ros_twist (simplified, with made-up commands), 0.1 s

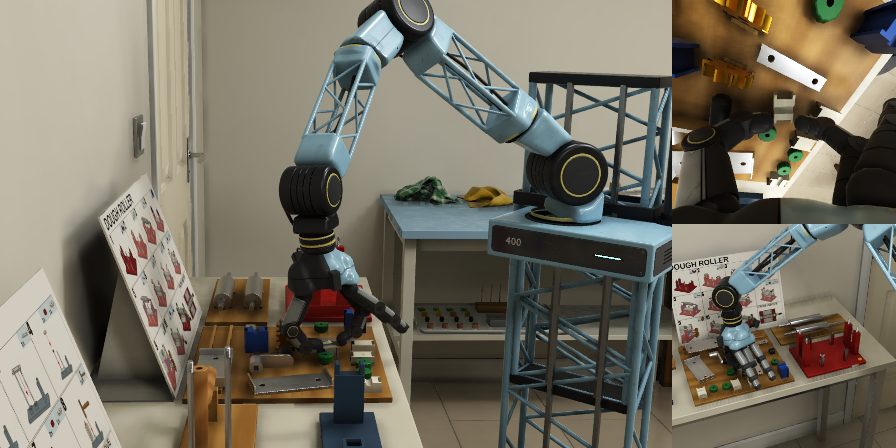R 706 -134 888, -12 7 -99, -87 46 14, 26, tips 0 -26 158, 30 124 157, 0 23 160, -30 125 157. Base. Camera 1805 712 1404, -78 -59 -21, -61 79 2

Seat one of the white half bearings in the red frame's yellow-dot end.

twist: {linear: {x: -0.001, y: -0.003, z: -0.036}, angular: {x: 0.00, y: 0.00, z: 0.00}}
gripper: {position: 0.025}
thumb: {thumb_x: 0.000, thumb_y: 0.000, thumb_z: 0.000}
index: {index_x: 0.000, index_y: 0.000, index_z: 0.000}
middle: {middle_x: 0.000, middle_y: 0.000, middle_z: 0.000}
ring: {ring_x: 0.000, ring_y: 0.000, ring_z: 0.000}
cmd_vel: {linear: {x: 0.000, y: 0.000}, angular: {z: 0.00}}
